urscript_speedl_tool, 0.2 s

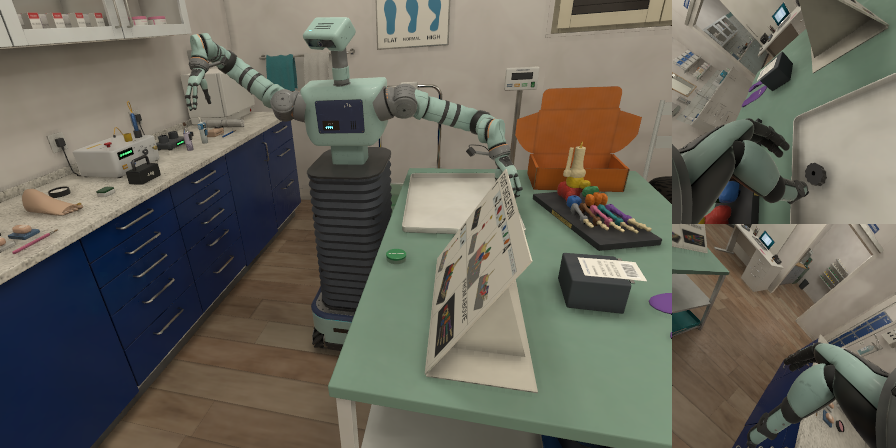R -474 204 1425, 0 100 0, -27 0 -96, 81, tips 13 -10 103, 18 89 104, 3 90 105. L 493 515 1198, 1 100 0, -36 0 93, 45, tips 12 -11 104, 18 -68 105, 3 -68 105. Base. Camera 600, -3 44 90, 100 8 0

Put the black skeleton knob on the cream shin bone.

speedl(in_tool([0.000, 0.000, 0.000, 0.00, 0.00, 0.00]), a=5) # right
rq_move(0) # right
set_thumb([0.000, 0.000, 0.000]) # right
set_index([0.000, 0.000, 0.000]) # right
set_middle([0.000, 0.000, 0.000]) # right
speedl(in_tool([0.004, -0.005, 0.009, -0.02, 0.02, 0.00]), a=5) # left
rq_move(112) # left
set_thumb([0.000, 0.000, 0.000]) # left
set_index([0.000, 0.000, 0.000]) # left
set_middle([0.000, 0.000, 0.000]) # left
set_base([0.000, 0.000, 0.00])
